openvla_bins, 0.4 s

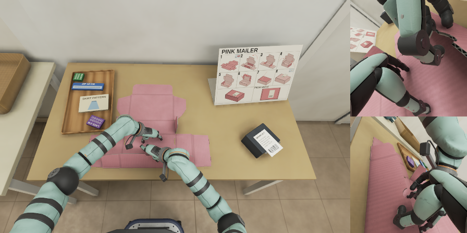R -114 168 869, -25 35 90, -78 -62 2, 25, tips 15 13 90, 14 66 91, 5 36 62. L -107 115 947, -1 49 87, -98 15 -10, 53, tips 13 8 103, 14 -80 106, 5 -36 62. Base. Camera 897, 4 -49 -87

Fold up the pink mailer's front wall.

127 125 136 134 119 126 74 127 128 128 128 128 128 128 128 128 128 128 127 128 128 128 118 128 128 128 128 128 128 128 128 128 128 128 128
